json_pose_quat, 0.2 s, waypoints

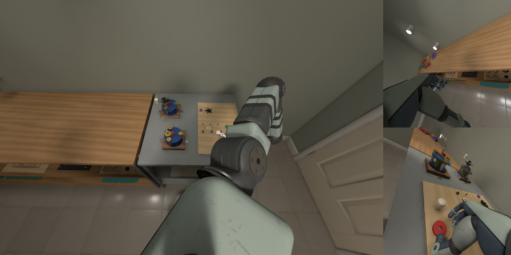R 123 -456 28, 4 26 -97, 98 -18 0, 26, tips 13 12 91, 13 66 91, 5 37 63, -8 34 56. L 511 276 422, 0 0 -100, -100 0 0, 81, tips 13 10 103, 18 -89 104, 3 -89 105, -11 -90 102. Base. Head -54 55. Camera 94 -60 735, 33 -46 -82, -81 -59 0
{"right": {"position": [0.123, -0.456, 0.028], "rotation": [0.085, -0.762, -0.634, -0.100], "gripper": 0.026, "thumb": [0.013, 0.012, 0.091], "index": [0.013, 0.066, 0.091], "middle": [0.005, 0.037, 0.063], "ring": [-0.008, 0.034, 0.056]}, "left": {"position": [0.511, 0.276, 0.422], "rotation": [0.000, 0.707, -0.707, -0.001], "gripper": 0.081, "thumb": [0.013, 0.010, 0.103], "index": [0.018, -0.089, 0.104], "middle": [0.003, -0.089, 0.105], "ring": [-0.011, -0.090, 0.102]}, "base": [0.000, 0.000, 0.000], "head": [-0.945, 0.961]}

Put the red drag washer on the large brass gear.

{"right": {"position": [0.124, -0.455, 0.028], "ring": [-0.009, 0.034, 0.056]}, "left": {"rotation": [0.001, 0.707, -0.707, -0.001]}}
